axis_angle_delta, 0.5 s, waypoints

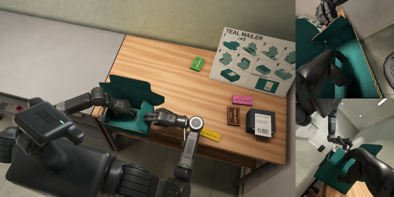R 361 -182 873, 4 73 -68, -7 68 73, 57, tips 15 11 125, 24 83 126, 7 83 125, -9 41 66, -21 39 59. L 381 -29 797, 1 0 -100, -26 97 0, 68, tips 15 -6 124, 23 -90 126, 6 -88 125, -10 -40 61, -21 -40 55. Base. Camera -88 -335 1969, 45 16 -88, 28 -96 -4

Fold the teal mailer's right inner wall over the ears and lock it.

right position: 0.3 2.2 -1.2; rotation: -0.67 -0.72 -0.15 16.8; gripper: 5.9; thumb: -0.1 0.0 0.0; index: 0.0 0.3 -0.1; middle: 0.0 0.0 0.0; ring: 0.0 0.0 -0.1; little: 0.0 0.0 0.0
left position: -0.1 0.2 -1.3; rotation: -0.74 0.67 0.03 0.2; gripper: 7.3; thumb: 0.0 0.3 0.0; index: 0.0 -0.1 0.0; middle: 0.0 -0.3 0.1; ring: 0.0 -0.2 -0.2; little: 0.0 -0.1 -0.1
base: 0.0 0.0 0.0
